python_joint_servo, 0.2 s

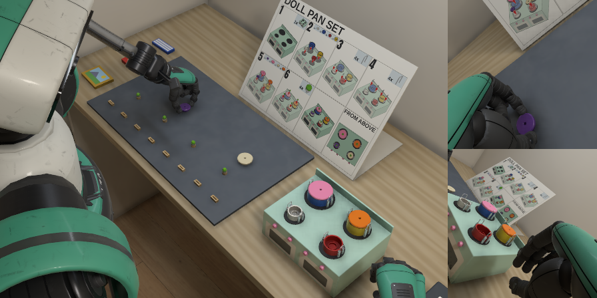R joints 23 22 -1 83 84 -74 -70, 538 -171 136, 21 46 -87, 36 79 50, 12, tips 15 33 124, 21 60 125, 4 61 125, -12 61 122, -28 63 109. L joints 8 92 -48 98 29 -22 79, 392 526 26, 0 -1 -100, -93 -36 0, 13, tips 15 -28 125, 16 -68 126, 7 -44 66, -9 -40 59, -21 -40 54. Torso joints 292. Base. Camera 99 -584 1029, 24 66 -71, 94 -34 0
right.servo_j([0.403, 0.384, -0.025, 1.442, 1.461, -1.292, -1.221])
right.gripper.move(0.012)
right.move_thumb(0.015, 0.033, 0.124)
right.move_index(0.021, 0.060, 0.125)
right.move_middle(0.004, 0.061, 0.125)
right.move_ring(-0.012, 0.061, 0.122)
right.move_little(-0.028, 0.063, 0.109)
left.servo_j([0.143, 1.601, -0.839, 1.715, 0.511, -0.379, 1.377])
left.gripper.move(0.013)
left.move_thumb(0.015, -0.028, 0.125)
left.move_index(0.016, -0.068, 0.126)
left.move_middle(0.007, -0.044, 0.066)
left.move_ring(-0.009, -0.040, 0.059)
left.move_little(-0.021, -0.040, 0.054)
torso.move(0.292)
base.move(0.000, 0.000, 0.000)

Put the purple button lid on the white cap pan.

right.move_ring(-0.013, 0.061, 0.122)
left.servo_j([0.150, 1.659, -0.831, 1.776, 0.543, -0.398, 1.386])
left.gripper.move(0.000)
left.move_thumb(0.015, -0.035, 0.123)
left.move_index(0.016, -0.062, 0.124)
left.move_middle(0.007, -0.044, 0.064)
left.move_ring(-0.010, -0.041, 0.058)
left.move_little(-0.021, -0.041, 0.052)
